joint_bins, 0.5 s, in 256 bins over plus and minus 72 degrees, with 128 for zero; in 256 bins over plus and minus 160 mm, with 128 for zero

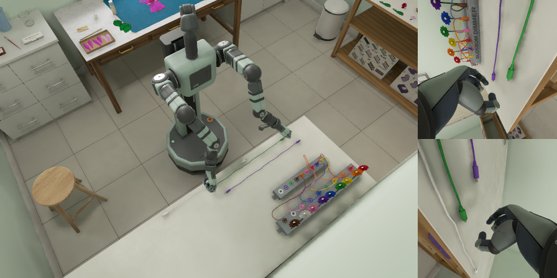R joints 109 7 22 84 51 22 -24, 604 -302 48, 0 -64 -77, 100 0 1, 12, tips 14 22 90, 14 57 92, 6 36 62, -8 34 56. L joints 112 -7 5 88 40 13 -11, 596 297 50, -1 66 -75, -100 0 1, 13, tips 14 -22 90, 15 -57 92, 5 -37 62, -9 -33 56. Torso joints 682. Base. Camera 1102 -589 1570, -43 27 -86, 58 82 -3

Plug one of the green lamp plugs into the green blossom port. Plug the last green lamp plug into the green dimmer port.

127 128 128 127 128 128 128 39 128 128 128 128 128 128 128 128 128 128 128 128 126 128 127 124 127 127 127 40 128 128 128 128 128 128 128 128 128 128 128 128 128 128 128 128
